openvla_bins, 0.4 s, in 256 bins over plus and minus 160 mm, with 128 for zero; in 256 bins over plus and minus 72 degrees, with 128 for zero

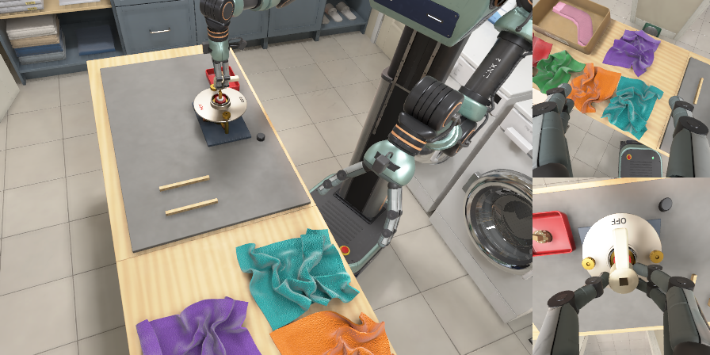R -146 -306 1193, -7 63 77, 31 75 -59, 28, tips 0 -22 144, 12 23 146, -12 24 146. L 164 66 713, -48 80 36, -69 -59 41, 126, tips 0 75 145, 12 -74 147, -12 -74 147. Base. Camera 933, 7 -62 -78

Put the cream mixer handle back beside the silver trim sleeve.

129 131 133 128 129 129 26 128 128 128 128 127 127 128 128 128 128 128 128 128 128 128 255 128 128 128 128 128 128 128 128 128 128 128 128
